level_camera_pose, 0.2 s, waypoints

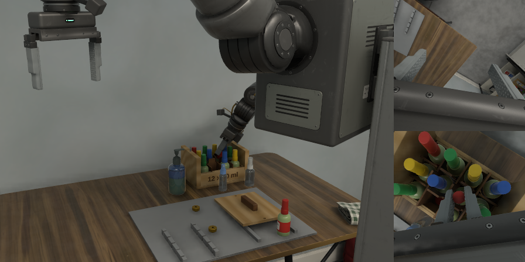R 93 579 1617, -46 87 19, 37 -1 93, 19. L -242 141 795, 0 100 0, -69 0 -72, 110. Base. Camera 1441, 0 29 96, 100 0 0
R523645654454587519537499593019 L440535449500600500431500428110 B500500500

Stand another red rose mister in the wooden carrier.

R523645654454587518537500593034 L439535449
